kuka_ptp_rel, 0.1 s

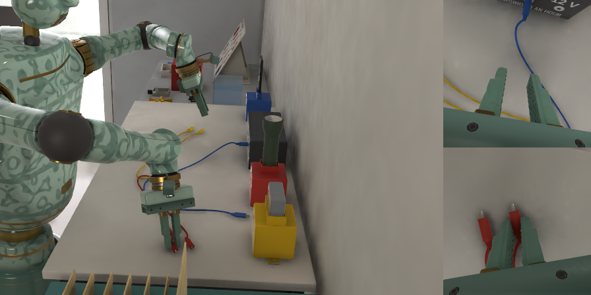R joints 112 32 -119 109 -135 97 -75, 507 -207 16, 21 -31 -93, -82 -57 1, 11. L joints 112 71 -91 129 111 -104 101, 468 308 146, 37 5 -93, 16 -99 1, 27. Torso joints 259. Base. Camera 760 -1155 683, -14 90 -40, 98 18 4

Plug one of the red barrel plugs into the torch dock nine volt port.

R: PTP_REL {A1 1.77, A2 0.33, A3 0.34, A4 0.73, A5 1.02, A6 0.43, A7 -1.97}
R: GRIP(0.0)
